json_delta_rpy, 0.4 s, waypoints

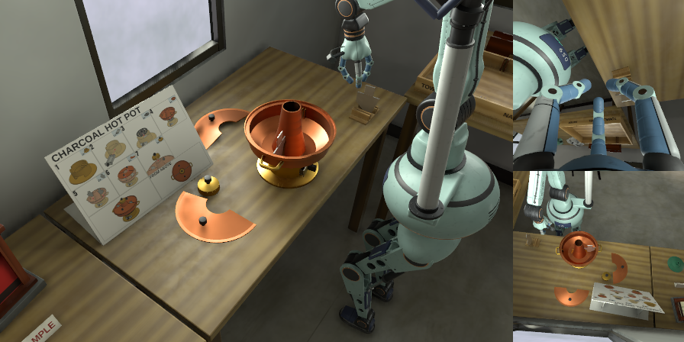R 267 -62 1076, -21 -6 -98, 57 -82 -7, 27, tips 0 -21 147, 19 11 147, -19 11 147. Base. Camera -180 1103 1888, 41 -57 -71, -81 -59 0

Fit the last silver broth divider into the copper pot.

{"arm": {"position": {"x": 10.1, "y": -148.9, "z": -67.1}, "rotation": {"roll": -6.9, "pitch": 3.3, "yaw": -26.0}, "thumb": {"thumb_x": 0.0, "thumb_y": -0.1, "thumb_z": 0.0}, "index": {"index_x": 0.1, "index_y": 0.1, "index_z": 0.0}, "middle": {"middle_x": -0.8, "middle_y": -0.3, "middle_z": 0.4}}, "base": {"forward": -0.1, "left": 0.1, "turn_left": 0.0}}
